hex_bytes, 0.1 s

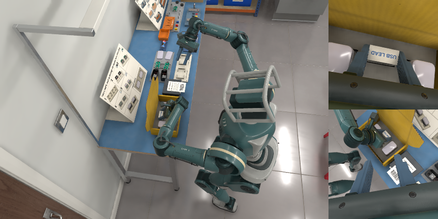R 3 1129 1010, -40 77 -50, -78 0 62, 40. L -136 1437 851, -63 76 12, 17 -1 98, 48. Base. Camera 1480, -7 85 52, 100 8 0

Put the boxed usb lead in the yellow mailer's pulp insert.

800800800800800800A3B8008008008008008006DF800800800
